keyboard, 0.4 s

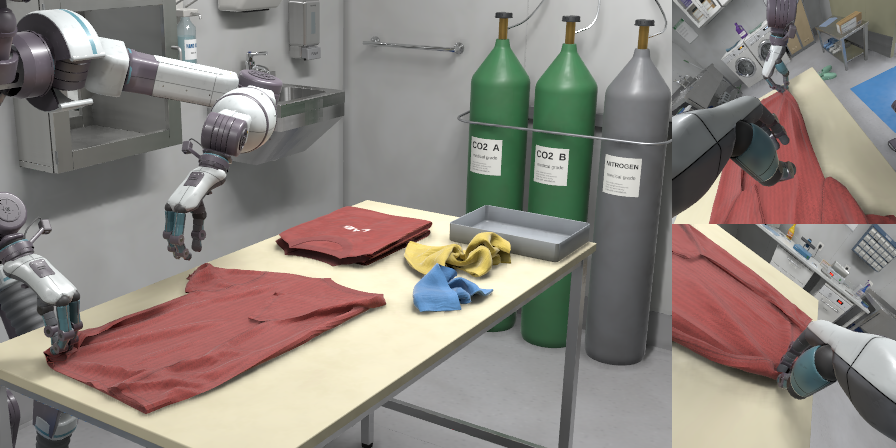R -515 729 1637, 0 100 0, 81 0 -59, 0, tips 22 54 151, 30 72 154, 5 68 153. L -309 634 1910, 0 100 0, 46 0 89, 34, tips 22 -31 153, 30 -85 154, 6 -85 154. Base. Camera 764, 0 29 96, 100 0 0

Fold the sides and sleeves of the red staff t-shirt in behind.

L> a1 f11 w71 e2
